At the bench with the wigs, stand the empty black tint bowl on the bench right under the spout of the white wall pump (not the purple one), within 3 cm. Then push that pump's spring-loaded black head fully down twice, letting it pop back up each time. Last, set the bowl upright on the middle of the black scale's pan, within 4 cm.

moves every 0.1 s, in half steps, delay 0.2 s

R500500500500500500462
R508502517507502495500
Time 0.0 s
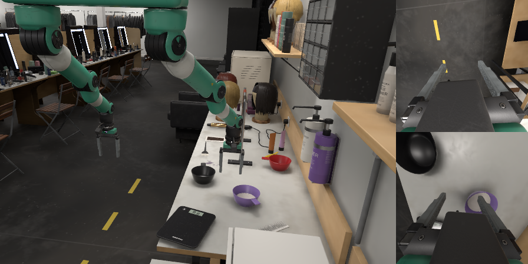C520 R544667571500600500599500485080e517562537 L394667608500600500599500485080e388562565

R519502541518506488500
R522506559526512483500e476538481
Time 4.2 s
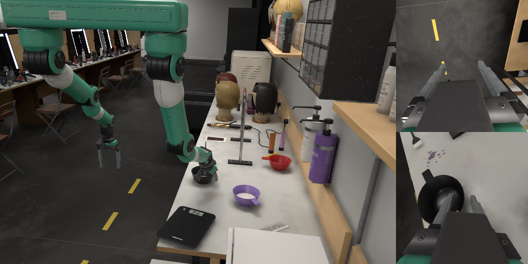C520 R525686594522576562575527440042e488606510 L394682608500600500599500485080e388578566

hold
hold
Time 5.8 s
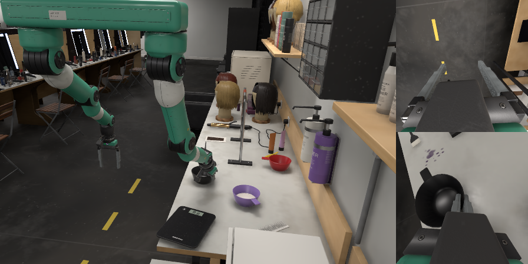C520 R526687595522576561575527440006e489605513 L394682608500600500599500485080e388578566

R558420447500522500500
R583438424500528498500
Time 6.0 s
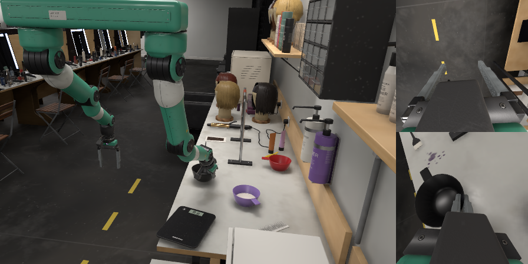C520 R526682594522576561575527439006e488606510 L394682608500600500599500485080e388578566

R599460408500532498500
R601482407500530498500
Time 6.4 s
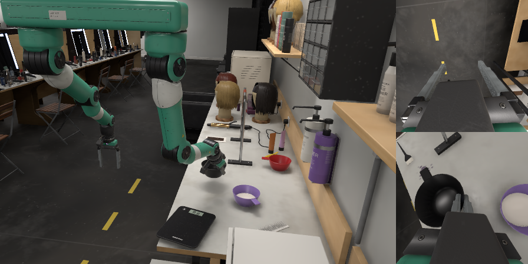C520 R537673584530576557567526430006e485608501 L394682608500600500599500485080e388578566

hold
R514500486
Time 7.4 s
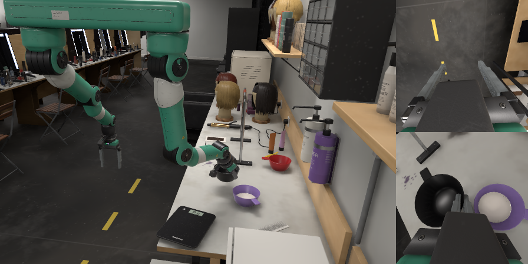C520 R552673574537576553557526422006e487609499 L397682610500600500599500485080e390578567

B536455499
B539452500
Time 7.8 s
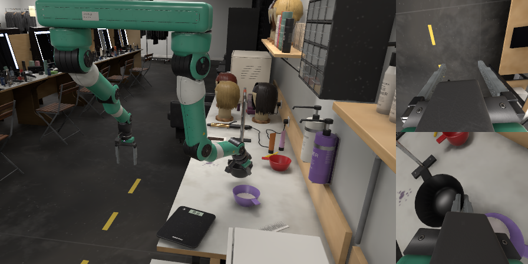C520 R568673583537576553557526422006e504609509 L413682620500600500599500485080e407578577

B532461499
B526468500
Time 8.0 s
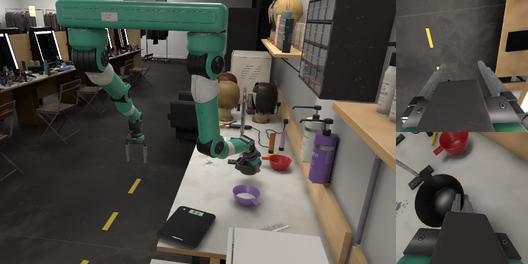C520 R583672592537576553557526422006e516609516 L428682628500600500599500485080e419578584

B518478500
B509489500
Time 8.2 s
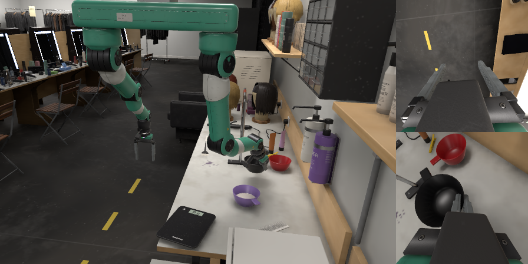C520 R590672596537576553557526422006e526609522 L436682633500600500599500485080e429578590

hold
hold
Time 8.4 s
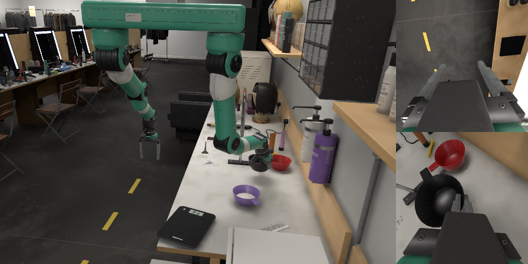C520 R597672600537576553557526422006e532609525 L442682637500600500599500485080e435578593

L500500500
hold
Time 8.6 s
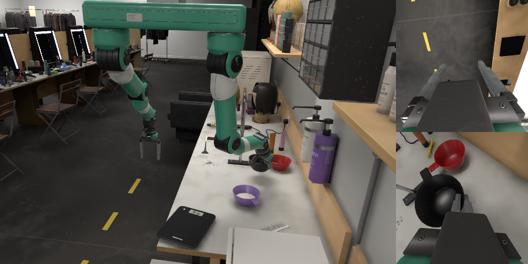C520 R597673600537576553557526422006e533609526 L442682636500600500599500485080e436578594

hold
R504500497500502500500
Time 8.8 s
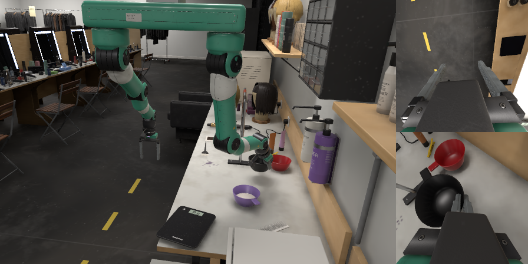C520 R597673600537576553557526422006e532609525 L442682636500600500599500485080e435578594

R528500475500508500500
R555500451500516500500
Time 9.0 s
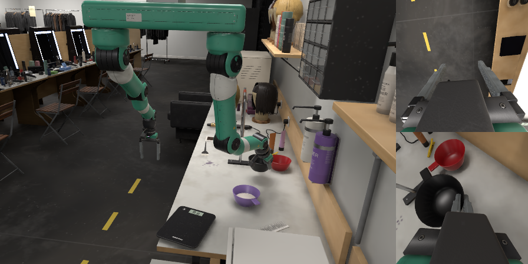C520 R597673600537576553557526422006e532609525 L442682636500600500599500485080e435578594

R581502424500524500500
R597510410500530500500
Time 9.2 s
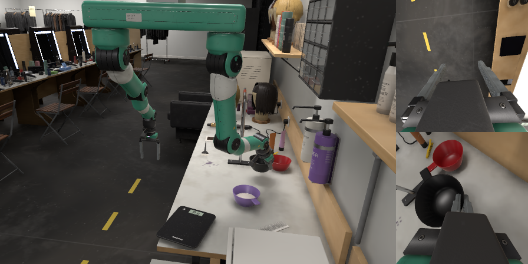C520 R599673598538576552555527421006e533609525 L442682636500600500599500485080e435578594

R597530410500532500500
R588550419500532500500
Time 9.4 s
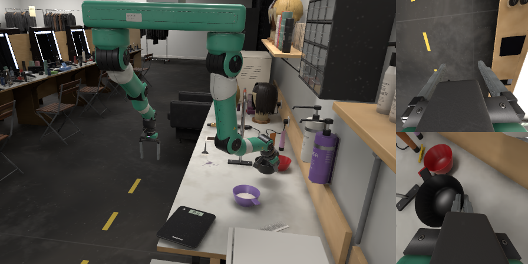C520 R605673592541576550550527418006e534609525 L442682636500600500599500485080e435578594

R560564441
R535566464500514498500
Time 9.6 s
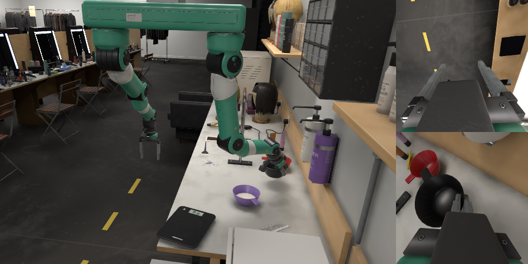C520 R613675585545576546543527414006e536608525 L442682636500600500599500485080e435578594

R516558484
R505544493
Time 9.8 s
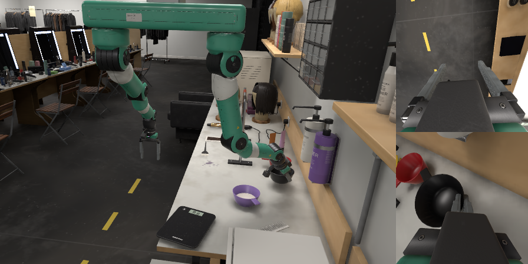C520 R618680580548576544537527411006e539607526 L442682636500600500599500485080e435578594

R501526496
R500512498
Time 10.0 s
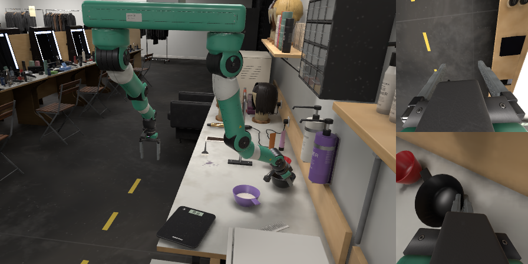C520 R619685579550576543536527411006e543607527 L442682636500600500599500485080e435578594

hold
hold
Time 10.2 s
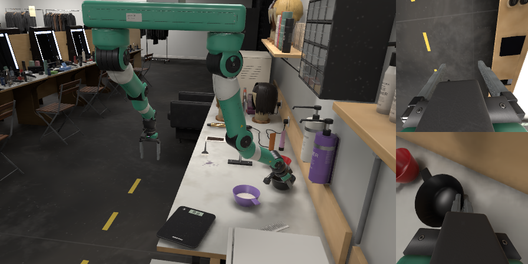C520 R620687579550576543536527411006e544606528 L442682636500600500599500485080e435578594

hold
R500500500498500500536
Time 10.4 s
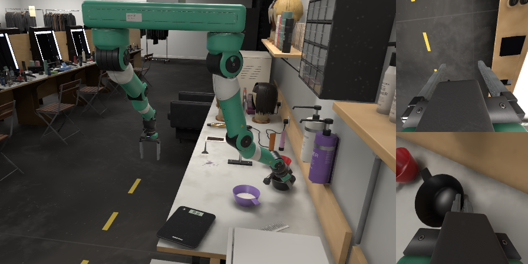C520 R620688579550576543535527411006e545606528 L442682636500600500599500485080e435578594

hold
hold
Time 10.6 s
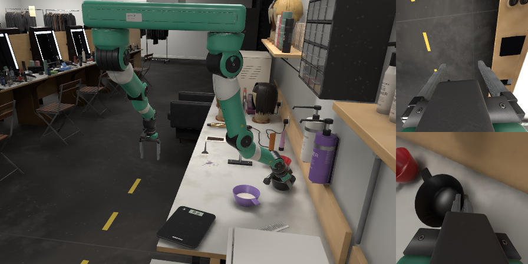C520 R620688579550576543535527411006e545606528 L442682636500600500599500485080e435578594

R500500500500500500500
hold
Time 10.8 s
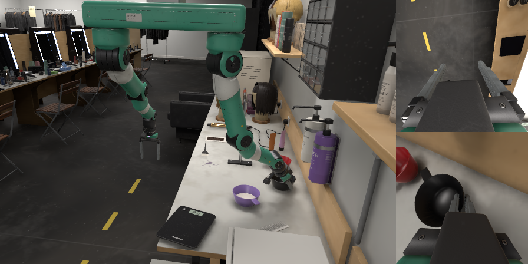C520 R620688579550576542535526410020e545606528 L442682636500600500599500485080e435578594

hold
R498496500
